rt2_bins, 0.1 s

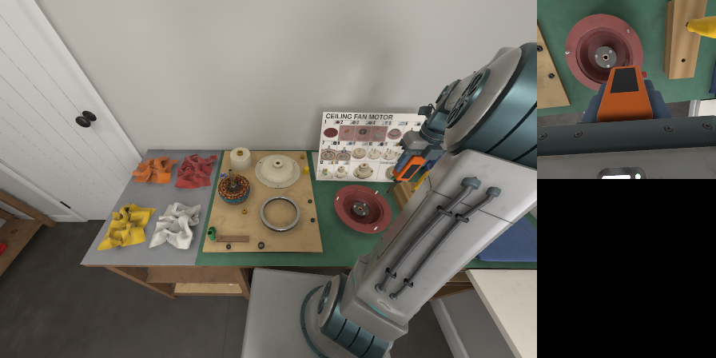R 462 -226 269, 1 0 -100, 6 -100 0, 42. Base. Camera 0 158 717, 64 7 -77, 10 -99 0

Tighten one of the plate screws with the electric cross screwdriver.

0 130 139 120 128 128 128 181 128 128 128
